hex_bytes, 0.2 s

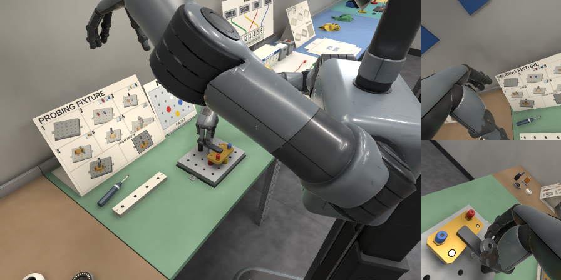R 25 679 851, 2 100 -1, -41 0 -91, 20, tips 17 27 123, 25 65 124, 6 64 123, -14 43 56. L -202 250 680, 0 100 0, 98 0 -22, 96, tips 17 13 122, 29 -106 123, 6 -107 125, -18 -107 121. Base. Camera 783, 3 63 78, 100 -4 0

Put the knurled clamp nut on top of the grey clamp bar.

7FE7FC826800800800F03800800800800800800800800800800800800800800800800800800000800800800800800800800800800800800800800800800
